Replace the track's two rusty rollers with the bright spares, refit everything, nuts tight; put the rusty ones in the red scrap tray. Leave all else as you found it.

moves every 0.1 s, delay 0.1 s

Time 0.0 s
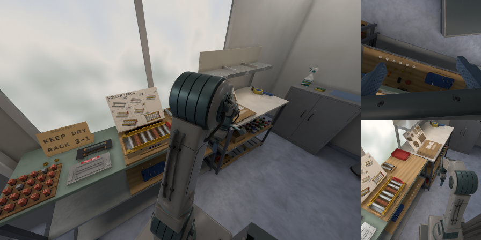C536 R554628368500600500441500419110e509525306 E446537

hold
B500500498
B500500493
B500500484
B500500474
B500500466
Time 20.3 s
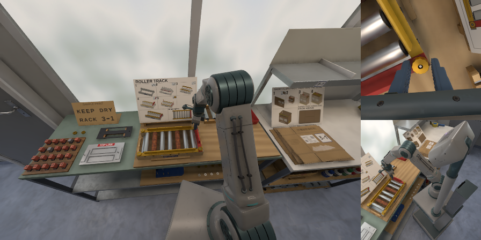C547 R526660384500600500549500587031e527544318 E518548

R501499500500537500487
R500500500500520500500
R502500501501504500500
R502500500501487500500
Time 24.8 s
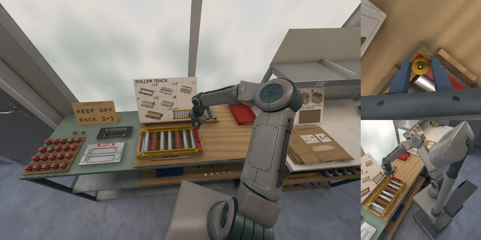C547 R526660384500600500559500419032e569552324 E518548

R501500500500560500500
R501500500499560500500
R500500500499560500500
R500499500500560499500
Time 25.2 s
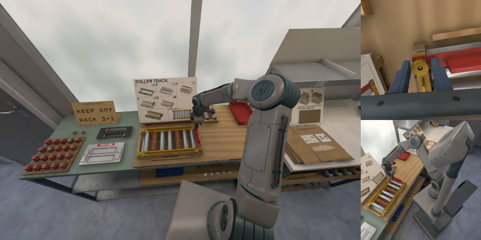C547 R526660384500600500480500402032e561548323 E518548

R500499500500560499500
R500499500500560500500
R501500500500561500500
R501500500500560500500
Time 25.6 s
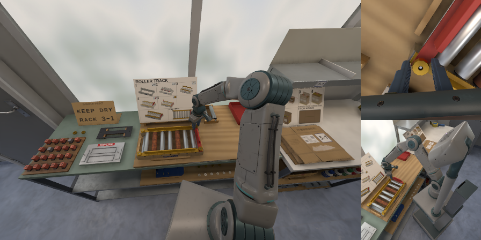C547 R526660384500600500414500449032e552545321 E518548

R500500500500560500500
R500500500500560500500e483497497
R501500500500560499500
R501499500500560499500
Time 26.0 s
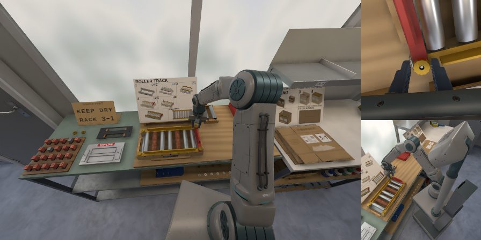C547 R526660384500600500405500530032e545544320 E518548

R500499500500560500500
R499500500500560500500
R500500500500560500500
R500500500500560500500
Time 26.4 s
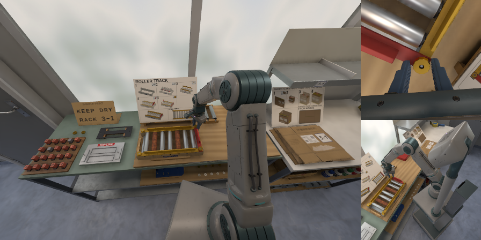C547 R526660384500600500458500591032e536543319 E518548

R500500500500560500500
R500500499500560499500
R500500500500560499500
R500500500501554500500
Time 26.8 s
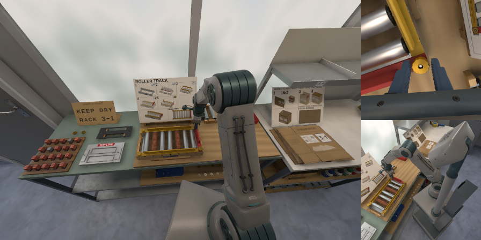C547 R526660384500600500530500595032e530543318 E518548

R501500500501544500500e489501498
R501499500500529500487
R501500500500512500500
R501500501500495500500
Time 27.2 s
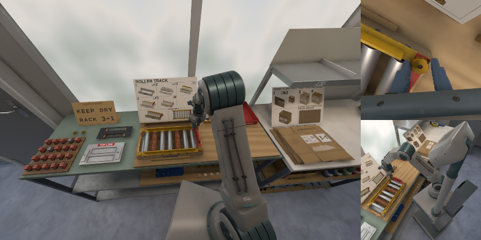C547 R526660383500600500581500558025e524544317 E518548

R501500501500479500500
R501500501500464500500
R501500501500451500500
R501500500500443500500
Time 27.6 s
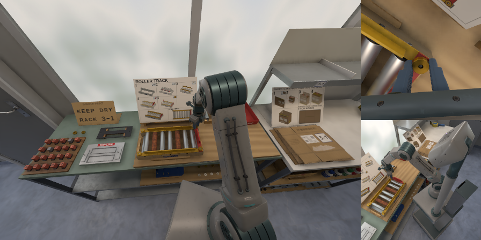C547 R526660384500600500558500581025e528543318 E518548

R501500500500440500500
R501500500500439500500
R500500500500439500500
R500500499500439500500
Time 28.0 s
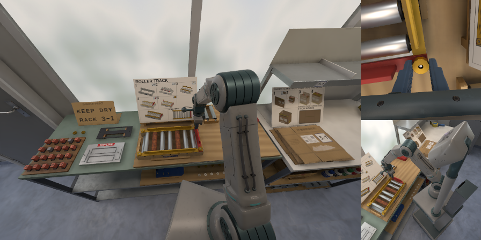C547 R526660384500600500479500598025e536543319 E518548

R500500499500440501500
R501500499499440501500
R500500498499440500500
R500500498500440500500
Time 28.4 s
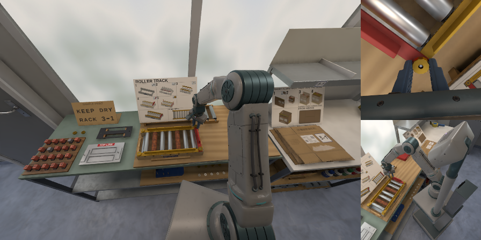C547 R526660384500600500419500559025e542543319 E518548

R500500498500440500500e524504504
R501500498499439500500
R501500498499439500500
R501500498499440500500
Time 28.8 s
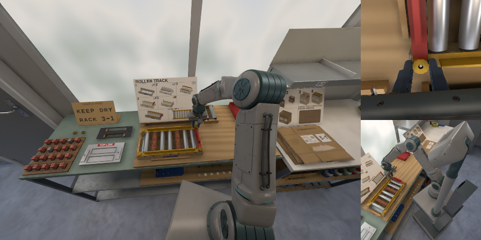C547 R526660384500600501405500469025e553545321 E518548

R502500498499440500500
R502500498500440500500
R502500498500440500500
R502501498500440500500
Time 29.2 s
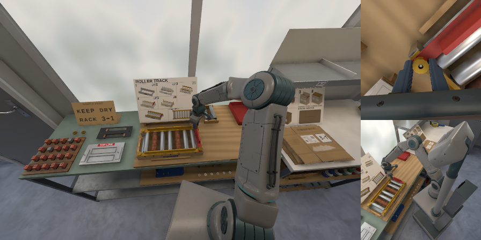C547 R526660384500600500450500413025e559547322 E518548

R502501499499440500500
R502501499499440500500
R502501499500440500500
R502501499500440500500
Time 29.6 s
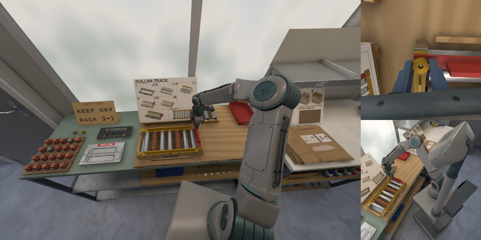C547 R526660384500600500540500408025e569552324 E518548

R502501499500440500500e523516505
R502501500500445500500
R501501500500455500500
R501501500500470500500
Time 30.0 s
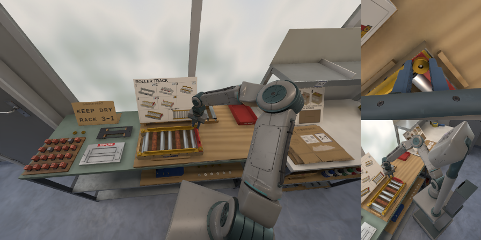C547 R526660384500600500590500457025e575557326 E518548

R501501500500486500500
hold
R500501500500500500500
hold
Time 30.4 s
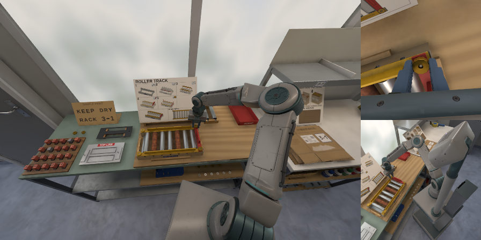C547 R526660384500600500598500483025e577559326 E518548

R500501500500501500510
R500501500500502500507
R500500500500505500500
R500500500500515500500
R500500500500527500500
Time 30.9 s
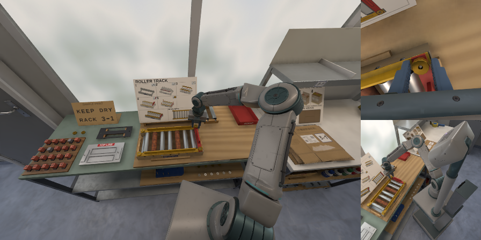C547 R526660384500600500598500478032e577558326 E518548

R500500500500542500500
R500499500500553500500
R500499500500559500500
R500500500500560500500e482488496
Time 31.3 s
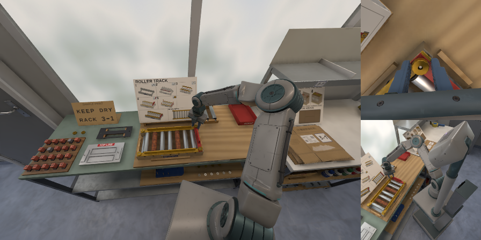C547 R526660384500600500567500426032e570553325 E518548

R500500500500560499500
R500500499500560499500
R500499500500560500500
R500500500500560500500
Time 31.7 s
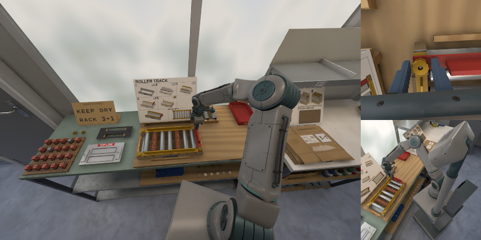C547 R526660384500600500490500400032e562548323 E518548

R501499500500560500500
R501500500500561500500
R501499500500561500500
R501500500500560500500
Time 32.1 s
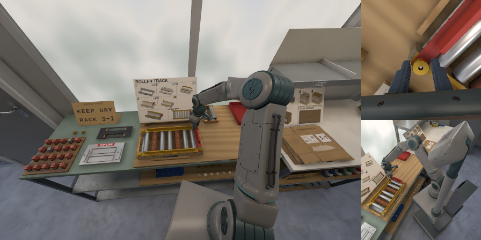C547 R526660384500600500419500441032e553545321 E518548

R500500500500560500500e482496497
R500500500500560500500
R501500500499560500500
R500499500500560500500
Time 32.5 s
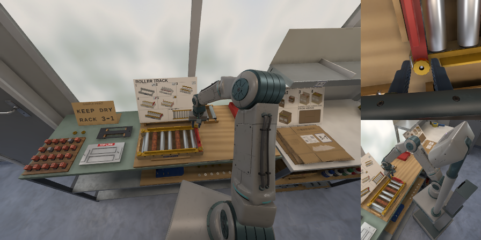C547 R526660384500600500402500520032e546544320 E518548

R500500500500560500500
R500500499500560499500
R500500500500560500500
R499499500500560500500
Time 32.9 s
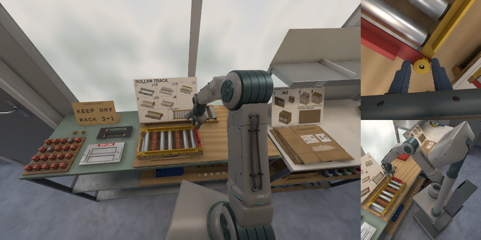C547 R526660384500600500441500581032e539543319 E518548

R500500500500560500500
R500500500500560499500e482501498
R500500500500560499500
R501499500500558500500
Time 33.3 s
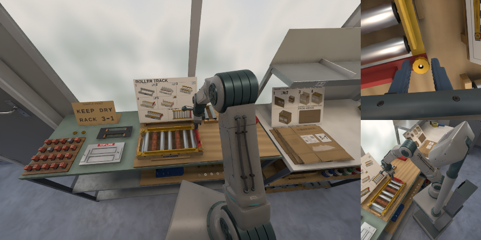C547 R526660384500600500530500595032e530543318 E518548

R501500500501549500500
R500500500501537500487
R500500500500520500500
R501500500500504500500
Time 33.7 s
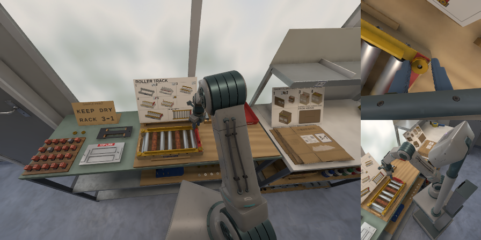C547 R526660384500600500580500560024e525544317 E518548

R502500500500487500500
R502500500500472500500
R501500500500457500500
R501500501500446500500
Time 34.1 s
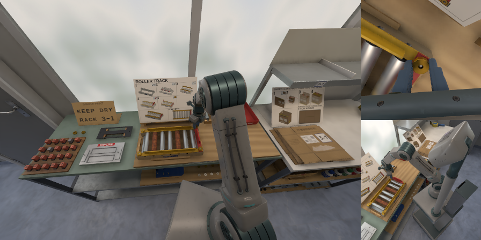C547 R526660384500600500565500576024e528543317 E518548

R501500500500441500500
R500500500500440500500
R500500500500440500500
R500500499500440500500
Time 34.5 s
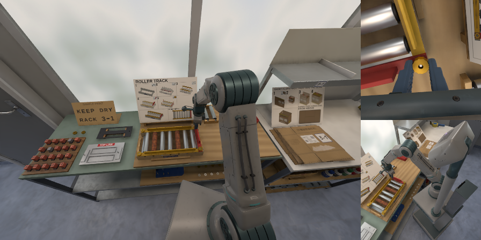C547 R526660384500600500489500599023e535543318 E518548

R500500499500440500500
R500500499499439500500
R500500498499439500500
R500500498499440500500
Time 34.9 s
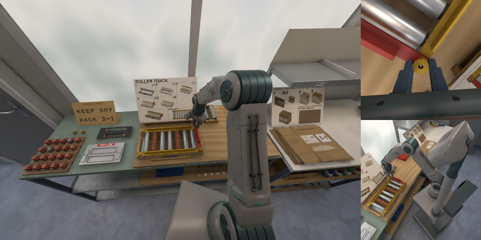C547 R526660384500600500419500558023e543543320 E518548

R500500498499440500500e524504504
R500500498499440500500
R501500498499440500500
R501500498499440500500
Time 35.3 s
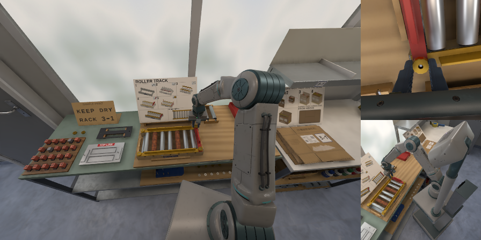C547 R526660384500600501402500479023e552545321 E518548

R501500498499440500500
R502500498499440500500
R502500498499440500500
R502500498499439500500
